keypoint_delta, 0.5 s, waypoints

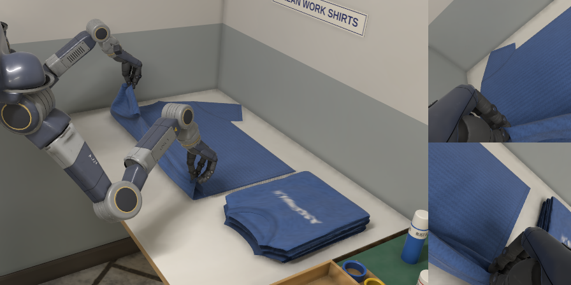R 1 821 1306, -14 99 -8, 84 16 53, 0, tips 14 39 124, 22 51 126, 2 50 125, -12 47 122, -28 49 109. L -252 722 1744, 0 100 0, -85 -1 -53, 0, tips 14 -41 125, 22 -50 126, 5 -51 125, -12 -47 122, -28 -49 110. Base. Camera 1692, 3 47 88, 100 -7 0

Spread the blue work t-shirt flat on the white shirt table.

R517504511490497493489499493t506537479i497476489m502491495r500500500l500500500 L544514527502500501502500501t507460477i496524488m500512494r500500500l500500500 B499500500
